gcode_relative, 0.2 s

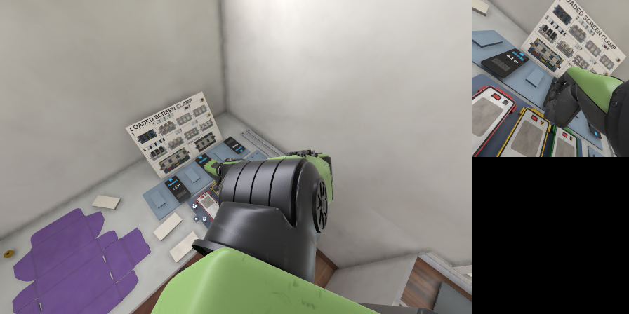R 346 -442 71, 10 -9 -99, 92 -38 12, 0, tips 17 35 106, 19 54 108, 7 44 64, -10 42 58. Base. Head -68 53. Camera 78 -70 811, 23 -56 -79, -93 -37 0

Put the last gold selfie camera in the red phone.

G91 G1 X4.4 Y39.1 Z4.0 A1.8 B0.8 C-1.5 S0.2
